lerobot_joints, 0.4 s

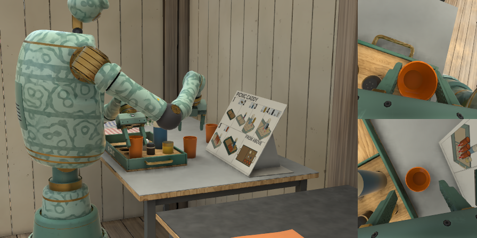R joints 58 12 -50 87 92 -114 16, 518 -8 135, 8 34 -94, 97 -24 0, 80. L joints 34 18 -67 130 68 -103 34, 266 -66 101, 6 -56 -83, -99 -13 1, 58. Torso joints 340. Base. Camera -281 -1869 556, 37 91 -19, 93 -37 0
{"right_j1.pos": 58.0, "right_j2.pos": 11.7, "right_j3.pos": -49.7, "right_j4.pos": 87.1, "right_j5.pos": 92.5, "right_j6.pos": -114.2, "right_j7.pos": 15.9, "right_grip.pos": 73, "left_j1.pos": 33.7, "left_j2.pos": 17.6, "left_j3.pos": -67.4, "left_j4.pos": 130.1, "left_j5.pos": 68.0, "left_j6.pos": -102.5, "left_j7.pos": 33.8, "left_grip.pos": 52, "t1.pos": 340.4, "forward.pos": 0.0, "left.pos": 0.0, "turn_left.pos": 0.0}

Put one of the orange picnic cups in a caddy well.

{"right_j1.pos": 58.0, "right_j2.pos": 11.7, "right_j3.pos": -49.7, "right_j4.pos": 87.1, "right_j5.pos": 92.5, "right_j6.pos": -114.2, "right_j7.pos": 15.9, "right_grip.pos": 73, "left_j1.pos": 32.9, "left_j2.pos": 17.9, "left_j3.pos": -67.5, "left_j4.pos": 129.1, "left_j5.pos": 66.5, "left_j6.pos": -100.8, "left_j7.pos": 32.1, "left_grip.pos": 50, "t1.pos": 340.4, "forward.pos": 0.0, "left.pos": -0.1, "turn_left.pos": 0.0}
